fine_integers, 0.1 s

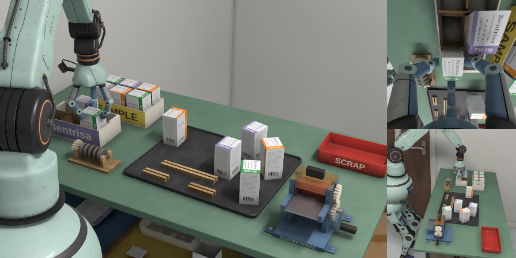R 469 223 94, 0 0 -100, 88 -47 0, 50, tips 0 -33 146, 29 16 146, -28 16 146. Base. Camera -675 -732 843, 77 43 -48, 49 -87 0
46899,22349,9367,-26928,-16110,45,5026,0,-3315,14599,2942,1624,14577,-2836,1614,14598,0,0,0

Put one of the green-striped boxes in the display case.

46888,22349,9384,-26926,-16111,51,5481,0,-3625,14604,3262,1743,14588,-3152,1827,14607,-21,3,3
